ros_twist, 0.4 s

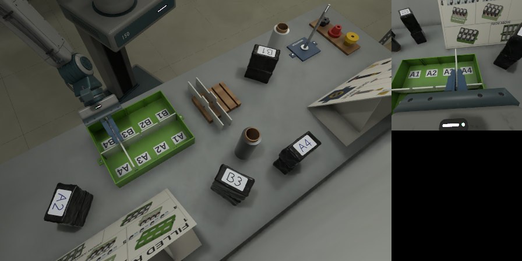R 440 -368 100, 76 -24 -60, -30 -95 0, 3. Camera 792 -460 741, -26 37 -89, 78 62 3

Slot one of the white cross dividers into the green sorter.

twist: {linear: {x: 0.000, y: 0.001, z: -0.058}, angular: {x: 0.00, y: 0.00, z: 0.00}}
gripper: {position: 0.000}
